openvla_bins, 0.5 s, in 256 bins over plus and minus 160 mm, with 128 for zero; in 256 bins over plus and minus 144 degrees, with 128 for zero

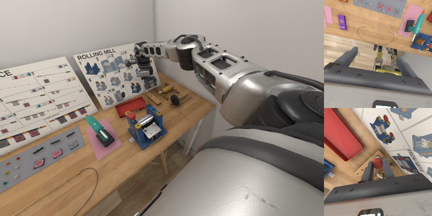R -98 -141 676, 0 69 72, -17 -71 68, 26. L -353 66 94, 0 69 72, 76 -46 45, 110. Base. Head -40 46. Camera 465, 0 -69 -72

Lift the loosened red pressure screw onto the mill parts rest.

128 140 140 128 128 128 1 128 128 128 128 128 128 255 128 128 128 128 128
